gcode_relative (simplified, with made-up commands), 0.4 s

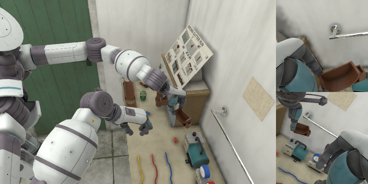R 470 -465 497, 10 2 -99, 95 -31 9, 24, tips 21 36 153, 34 80 154, 9 80 154. L 760 -371 395, 3 -19 -98, -99 -15 0, 14, tips 21 -32 153, 23 -79 155, 9 -55 79. Base. Camera 239 -914 1161, 35 66 -66, 89 -45 2

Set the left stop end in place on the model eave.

T2 G91 G1 X17.1 Y83.7 Z20.9 A-0.2 B0.1 C8.4 S0.5
